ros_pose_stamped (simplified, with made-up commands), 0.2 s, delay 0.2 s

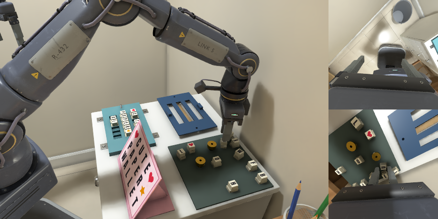R 445 -588 775, -1 0 -100, 93 37 -1, 23. L 368 167 958, 0 0 -100, 0 -100 0, 110. Base. Camera -94 -667 1226, 72 37 -58, 46 -89 -1
right_pose: {position: {x: 0.4454, y: -0.5877, z: 0.7745}, orientation: {x: -0.561, y: -0.828, z: 0.002, w: 0.007}}
right_gripper: {position: 0.0229}
left_pose: {position: {x: 0.3683, y: 0.1668, z: 0.9583}, orientation: {x: -1.000, y: 0.000, z: 0.001, w: 0.001}}
left_gripper: {position: 0.1100}
base: {forward: 0.0000, left: 0.0000, turn_left: 0.000}

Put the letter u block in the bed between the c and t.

right_pose: {position: {x: 0.4456, y: -0.5874, z: 0.7704}, orientation: {x: -0.561, y: -0.828, z: 0.005, w: 0.004}}
left_pose: {position: {x: 0.3682, y: 0.1671, z: 0.9584}, orientation: {x: -1.000, y: 0.000, z: 0.000, w: 0.000}}
